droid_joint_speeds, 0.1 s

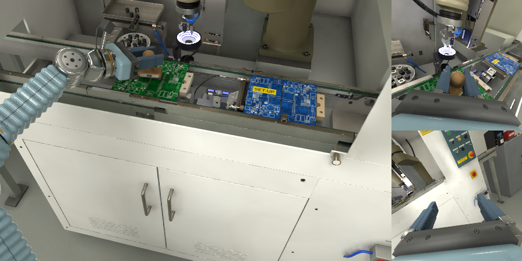R joints -5 -55 -9 137 41 29 129, 313 -251 146, 91 40 -7, 37 -88 -28, 94. L joints -2 -9 -30 86 35 31 119, 520 524 191, 96 6 -26, 6 -100 0, 30. Torso joints 250. Camera 209 -163 760, 35 55 -75, 85 -52 1

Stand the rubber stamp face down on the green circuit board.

[0.00, 0.00, 0.00, 0.00, 0.00, 0.00, 0.00, 0.00, -0.02, -0.01, -0.03, 0.07, 0.07, -0.04, -0.09, 1.00, 0.000]
